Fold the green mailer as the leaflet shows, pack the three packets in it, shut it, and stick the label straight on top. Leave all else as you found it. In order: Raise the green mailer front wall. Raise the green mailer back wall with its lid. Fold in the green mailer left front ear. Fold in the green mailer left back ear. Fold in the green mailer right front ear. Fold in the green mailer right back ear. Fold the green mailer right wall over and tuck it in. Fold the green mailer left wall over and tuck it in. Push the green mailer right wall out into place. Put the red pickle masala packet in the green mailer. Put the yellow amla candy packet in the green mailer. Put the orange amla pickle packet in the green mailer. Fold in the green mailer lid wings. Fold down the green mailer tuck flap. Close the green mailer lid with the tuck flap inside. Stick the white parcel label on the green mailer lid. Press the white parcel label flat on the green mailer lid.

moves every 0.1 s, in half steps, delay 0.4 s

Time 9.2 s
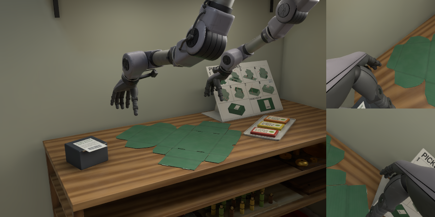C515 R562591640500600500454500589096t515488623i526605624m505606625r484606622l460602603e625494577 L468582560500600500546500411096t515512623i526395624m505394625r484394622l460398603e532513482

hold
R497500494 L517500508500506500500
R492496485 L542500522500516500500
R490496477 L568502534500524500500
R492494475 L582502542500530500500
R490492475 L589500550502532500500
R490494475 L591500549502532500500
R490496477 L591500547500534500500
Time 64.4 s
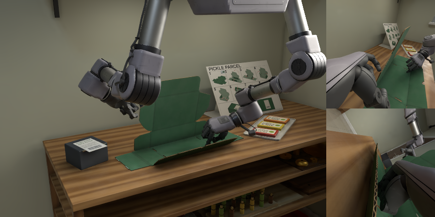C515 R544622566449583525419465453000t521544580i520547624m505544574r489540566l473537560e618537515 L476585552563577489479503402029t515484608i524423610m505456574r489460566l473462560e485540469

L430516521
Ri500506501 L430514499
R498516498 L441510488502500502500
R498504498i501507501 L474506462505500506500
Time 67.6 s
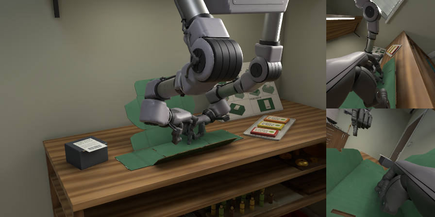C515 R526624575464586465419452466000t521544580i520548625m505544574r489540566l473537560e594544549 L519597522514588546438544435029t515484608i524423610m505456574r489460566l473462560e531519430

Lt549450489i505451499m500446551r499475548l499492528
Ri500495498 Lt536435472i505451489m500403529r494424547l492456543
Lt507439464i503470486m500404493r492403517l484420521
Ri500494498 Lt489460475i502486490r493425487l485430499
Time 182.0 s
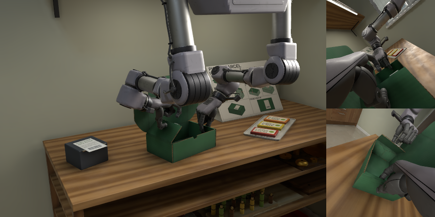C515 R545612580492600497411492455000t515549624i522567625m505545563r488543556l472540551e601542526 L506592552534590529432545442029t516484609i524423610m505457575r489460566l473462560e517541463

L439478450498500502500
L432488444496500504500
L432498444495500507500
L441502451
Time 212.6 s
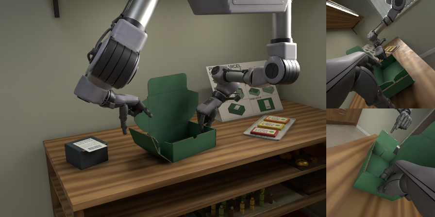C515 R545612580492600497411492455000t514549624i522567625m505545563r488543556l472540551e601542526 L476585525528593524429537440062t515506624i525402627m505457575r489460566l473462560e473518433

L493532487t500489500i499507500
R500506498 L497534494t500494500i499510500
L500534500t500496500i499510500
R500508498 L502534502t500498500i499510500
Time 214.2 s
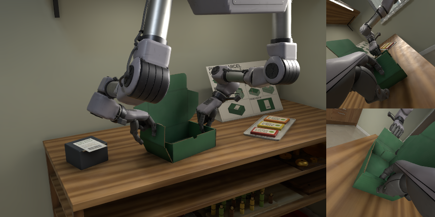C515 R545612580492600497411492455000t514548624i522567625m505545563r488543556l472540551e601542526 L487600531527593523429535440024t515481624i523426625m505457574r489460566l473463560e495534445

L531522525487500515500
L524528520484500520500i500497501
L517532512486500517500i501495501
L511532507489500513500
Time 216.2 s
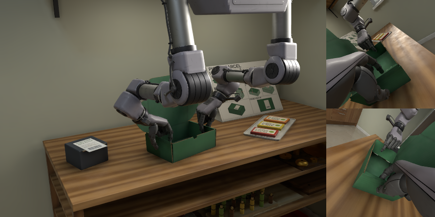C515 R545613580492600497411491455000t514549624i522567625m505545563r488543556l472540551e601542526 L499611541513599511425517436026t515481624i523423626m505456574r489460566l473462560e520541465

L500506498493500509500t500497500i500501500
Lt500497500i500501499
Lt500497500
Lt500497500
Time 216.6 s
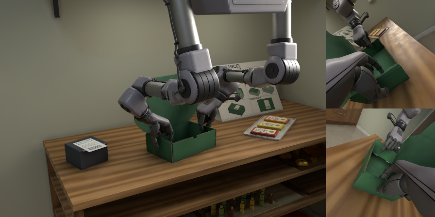C515 R545613580492600497411491455000t515549624i522567625m505545563r488543556l472540551e601542526 L499612541504600504424506435022t515477624i523422626m505457573r489460566l473462560e527541469

Lt500497500i500500501
Lt500497500i500500501
Lt500497500
Lt500497500i500501499
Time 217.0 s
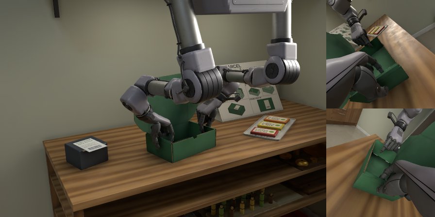C515 R545613580492600497411491455000t514549624i522567625m505545563r488543556l472540551e601542526 L499612541502600502424503435018t515472624i523421626m505456573r489460566l473462560e528540470

hold
Lt500498500
Lt500498500i500501500
Li500500501
Lt500497499i500506500l500500499
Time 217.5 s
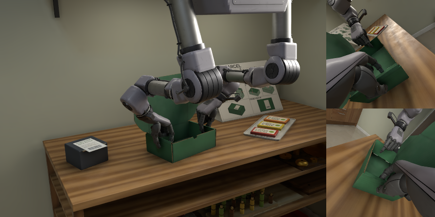C515 R545613580492600497411491455000t514549624i522567625m505545563r488543556l472540551e601542526 L499612541502600502424503435015t515469624i523420625m505456573r489460566l473462560e528540470

Lt500495498i499508499m500500499r500500498l500500498
Lt500495498i499508499
Lr500500498l500500498
Lt501494498i500507499m500501499r500500498
Lt501493498i500508499r500499498l500499498
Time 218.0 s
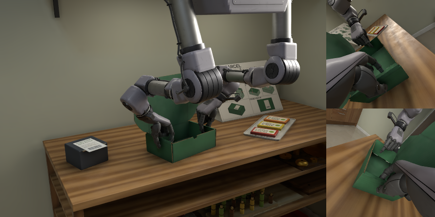C515 R545613580492600497411491455000t514549624i522567625m505545563r488543556l472540551e601542526 L499612541502600502424503435014t515468624i523421626m505456573r489460566l473462560e528540470

Lt501491498i499509499m500501498
Lt501490498i499510499
Lt501489497i499511498m500501498r500500499l500500499
Lt501488496i499512498
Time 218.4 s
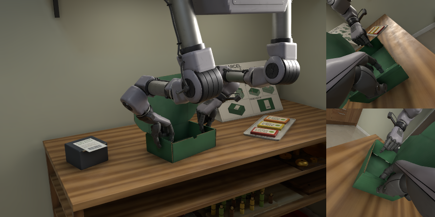C515 R545613580492600497411491455000t515549624i522567625m505545563r488543556l472540551e601542526 L499612541502600502424503435013t515467623i523423625m505456572r489460563l473462557e528540471

Lt501487496i499513498m500500499r500500499
Lt501486496i499512498m500500499r500500499l500500499
Lt502484495i499511497
Lt502483494i499511497r500500499
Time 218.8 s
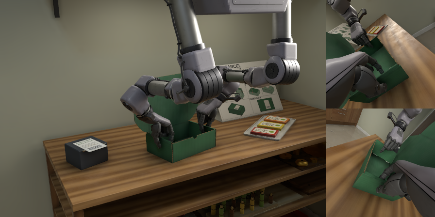C515 R545613580492600497411491455000t514549624i522567625m505545563r488543556l472540551e601542526 L499612541502600502424503435010t515466624i523426625m505456569r489459562l473462556e528540471

Lt502482494i499512497m500501499
Lt502481493i499513496r500499499
Lt503480492i499514496m500500499r500499499l500499499
Lt503480492i499516495
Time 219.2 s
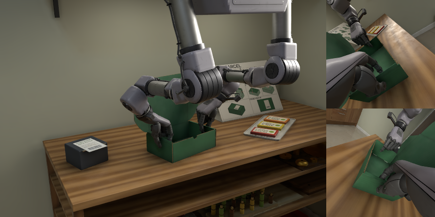C515 R545613580492600497411491455000t514548624i522567625m505545563r488543556l472540551e601542526 L498612541502600502424503435003t515462623i522432624m505456568r489459561l473462555e528540470

Li499517495m500500499r500500499
Lt503479491i499518494l500500499
Lt503478490r500500499
Lt503477489i498519493m500500499
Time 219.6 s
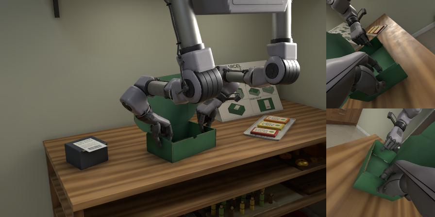C515 R545613580492600497411491455000t514548624i522567625m505545563r488543556l472540551e601542526 L498612541502600502424503435001t515460623i522432624m505456567r488458560l473461554e528540470

L502502502504500496500t504476489i499520493r500500499
L500504502509502489500t504475488i498521492
L500504500516502480500t504474488i498522492m500500499l500499499
L500504500520500476500t504473487i498523491r500499499
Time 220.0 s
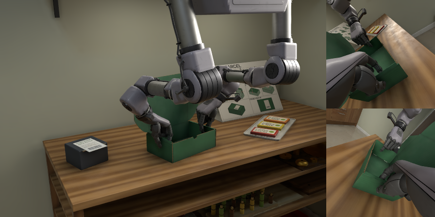C515 R545613580492600497411491455000t514548624i522567625m505545563r488543556l472540551e601542526 L498612541502600502424503435000t515460623i522433624m505456566r488458559l473461553e528540470

L500504500522500474500
L500506500523500472500t504472486i498524490m500500499
L500506500523500470500t505471485i498525489r500500499l500500499
L500506500521500472500
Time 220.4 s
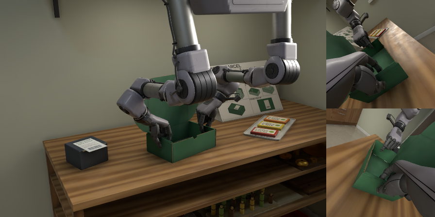C515 R545613579492600497411491455000t514548624i522567625m505545563r488543556l472540551e601542526 L498612540511599510424515436000t515459623i522434624m505456565r488458558l472460552e519541465

L502506502520500476500i498527488m500500499
L502504504516500480500
L504504504511500485500
L505506506
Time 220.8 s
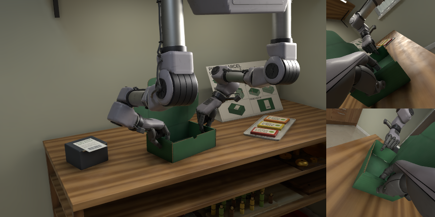C515 R545613579492600497411491455000t514548624i522567625m505545563r488543556l472540551e601542526 L498612540529592525429539440000t514458622i522434624m505455564r488457557l472460552e506541459

L507508505504502496500
L507510505t505474487i498529487
L509512505498500500500
L509512507493500507500t505473486r500499499
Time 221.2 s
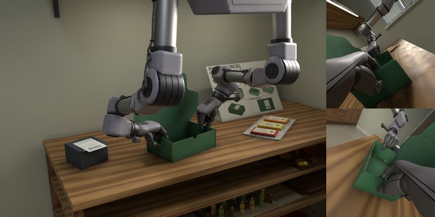C515 R545613579492600497411491455000t514548624i522567625m505545563r488543556l472540551e601542526 L497613540539586533435551444000t514457622i522433625m505454564r488458556l472460551e501540459

L511512509485502515500
L513512509480502522500
Ri500496499 L513514511478500524500
L513514511476500524500
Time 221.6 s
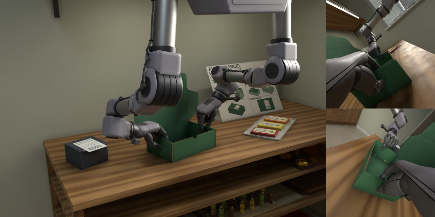C515 R545613579492600497411491455000t514548624i522567625m505545563r488543556l472540551e601542526 L497613540538587533434550444000t514456621i522433625m505454564r488457556l472460551e502540459

L513514511476500524500
Rt504514495 L513516511476500524500
L513516511478500522500
L511516509484500518500
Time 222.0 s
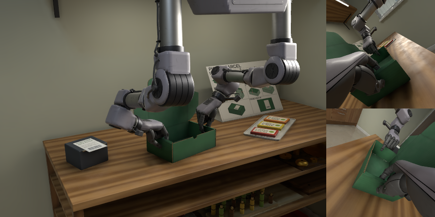C515 R545613579492600497411491455000t514548624i522567625m505545563r488543556l472540551e601542526 L497613540523595521427531439000t515456621i522438624m505454562r488457555l472460551e513541462

L511516507489500511500
hold
hold
hold
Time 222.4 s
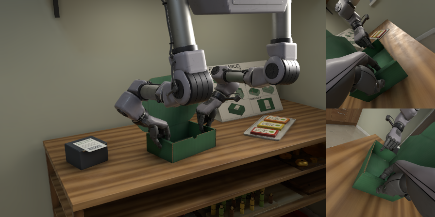C515 R545613579492600497411491455000t515548624i522567625m505545563r488543556l472540551e601542526 L497613540506600506423508436000t515456622i522438624m505455560r488457555l472460551e525541468

L506510503501500494500t504476487i498520490m500500502
L504504502507500489500t504479490i499517493
L502500502509500487500t503481491i499514494
L502500500513500485500t503483492i499512495
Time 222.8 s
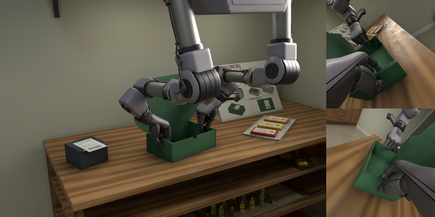C515 R545613579492600497411491455000t515548624i522567625m505545563r488543556l472540551e601542526 L497613540502600503423503436000t515456622i522439623m505455561r488457555l472460551e527541470

L502502500516500478500t503484493i499511496
L502502500520500476500t503485493i499510496
L502502500518500478500t503485494i499509497
L502502500512500483500t503486494
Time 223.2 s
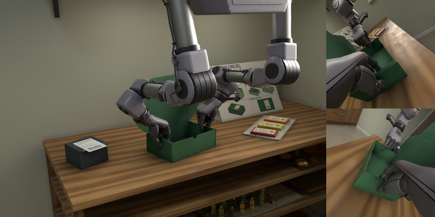C515 R545613580492600497411491455000t515548624i522567625m505545563r488543556l472540551e601542526 L497613540509599508424512436000t514457622i522439623m505455562r488457555l472460551e521541465

L502506502507500489500i499509497
L504510504
L504512504500500500500t503488495
L506514503496500502500
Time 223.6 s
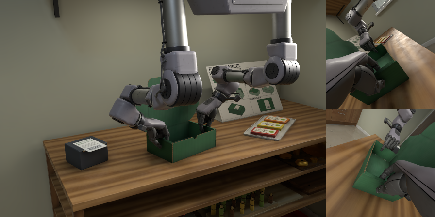C515 R545613580492600497411491455000t515548624i522567625m505545563r488543556l472540551e601542526 L497613540523595520427530439000t514457622i522438624m505455563r488457555l472460551e511541460

L506516503491500509500i499509496
Rt503514495 L509516505485500515500
L511518507480500520500
R502510498 L511522507478500524500
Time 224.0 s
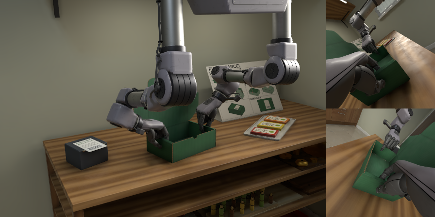C515 R545613580492600497411491455000t515548624i522567625m505545563r488543556l472540551e601542526 L497613540524595522427533439000t515457622i522438624m505454563r488457555l472460551e510541461

L509522505480498522500i499509497
L509524505483498516500
L508524503489500507500
hold
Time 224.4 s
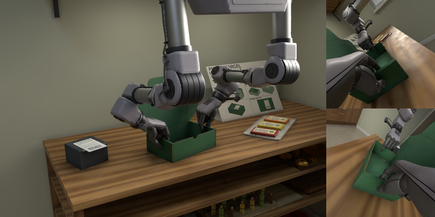C515 R545613579492600497411491455000t514548624i522567625m505545563r488543556l472540551e601542526 L497613540512599512424517437000t515456621i522437624m505455561r488457555l472460551e520541465

hold
hold
Rt504515494i500495499 L504514500498500498500t501490497i499506498m500500502
Rt504516494i500494499 L502508500500500496500t500497499i500502499m500500501
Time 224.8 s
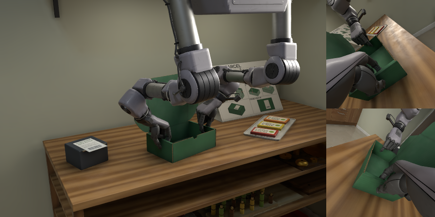C515 R545613580492600497411491455000t514548624i522567625m505545563r488543556l472540551e601542526 L497614540502600504423504436000t516457622i522438623m505455559r488457555l472460551e526541469

R500508498t504516493 L500502498t500501500i500499500
R500508498i499493498 L500498498500500496500
Li500499500
R500506498 L500498500t500500499i500499500
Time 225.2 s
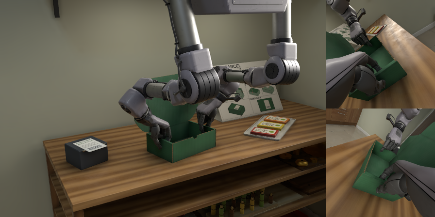C515 R545613580492600497411491455000t515549624i522567625m505546563r488543556l472540551e601542526 L497614540503600504423505436000t515458622i522438623m505455560r488457555l472460551e525541469

L500498500t500504500i500496500m500500501r500501501l500500501
Lt500513501i501491501m500501505r500502504l500501503
R498506498500502500500 L500498498t500518502i501491502m500502508r500501505l501502505
R500504498 Lt500514502m500500507r500501505l501502506
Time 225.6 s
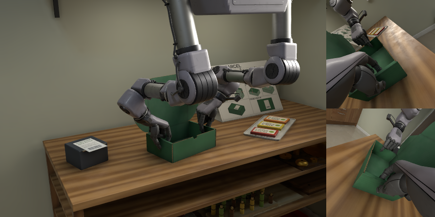C515 R545613580492600497411492455000t515549624i522567625m505545563r488543556l472540551e601542526 L497613540505600504423506436000t515460622i522436624m505455560r488457555l472460551e524541469

Li500498501m500500506r500501505
L498498500m500500506r500501505l500500503
R498502500 L500486500i500502500r500501504
L500472500m500500503l500500501
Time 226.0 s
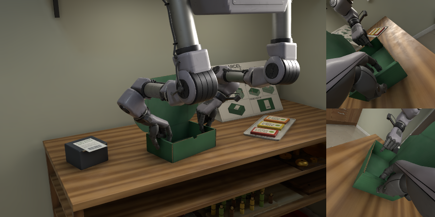C515 R545612580492600498411492456000t515549624i522567625m505545563r488543556l472540551e601542526 L498613540505600504423507436017t515474624i523427625m505456566r488458560l473462555e524541468

L500456500
L498442498502498500500m500500501
R500500500 L493438491504496496500
L486440477507496489500
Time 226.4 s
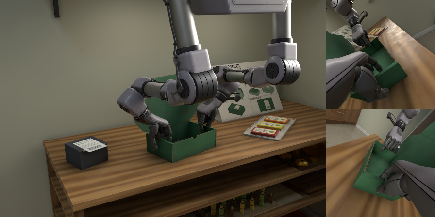C515 R545612580492600497411492456000t515549624i522568625m505545563r488543556l472540551e601542526 L498610540505600504423506436022t515479624i523427626m505456573r489460565l473462559e525541468

L474436462514494483500
L469436449520490478500
R498500498 L471444451518490480500
L478458464514492483500
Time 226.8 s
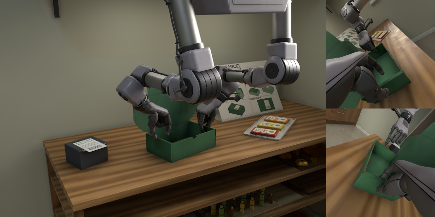C515 R545612580492600497411492456000t515549624i522568625m505545563r488543556l472540551e601542526 L497598539507600506425509435021t515479624i523428625m505456574r489460566l473462559e523539461

R500498504 L491478485509496489500
hold
hold
hold
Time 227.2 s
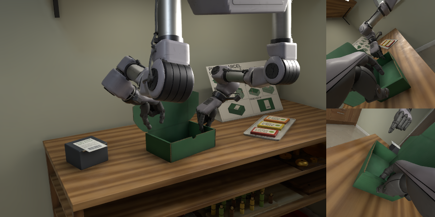C515 R545612579492600497411492456000t515549624i522568625m505545563r488543556l472540551e601542526 L491585530519596519431526433021t515479624i523428625m505456574r489460566l473462559e498528435

R523502506498506500500
R545502512498510498500
R562502516500512498500
R560504514500512500500
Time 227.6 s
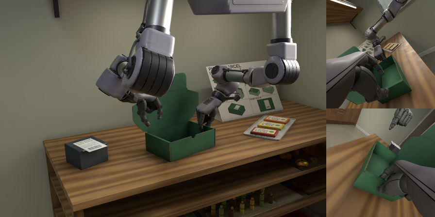C515 R545612580492600497411492456000t515550624i522568625m505545563r488543556l472540551e601542526 L491583529522595522433531433021t515479624i523428625m505456574r489460566l473462559e495526433

R560504514500512500500
R558504515498512498500
R560504516498512498500
R560506516500512498500
